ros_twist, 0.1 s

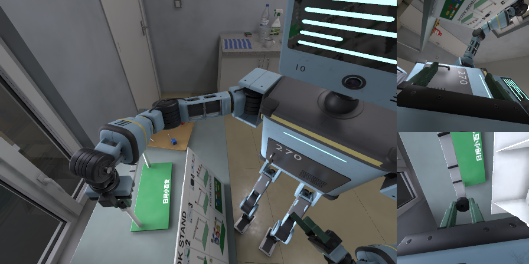R 609 -358 223, 0 0 -100, -70 71 0, 29. L 234 85 135, -12 -95 28, 42 21 89, 110. Base. Camera 614 -8 773, -51 -49 -71, -67 74 -3

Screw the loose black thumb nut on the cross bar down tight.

right_twist: {linear: {x: 0.000, y: 0.000, z: 0.000}, angular: {x: -0.01, y: 0.00, z: 0.95}}
right_gripper: {position: 0.039}
left_twist: {linear: {x: 0.000, y: 0.000, z: 0.000}, angular: {x: 0.00, y: 0.00, z: 0.00}}
left_gripper: {position: 0.110}
cmd_vel: {linear: {x: 0.000, y: 0.000}, angular: {z: 0.00}}
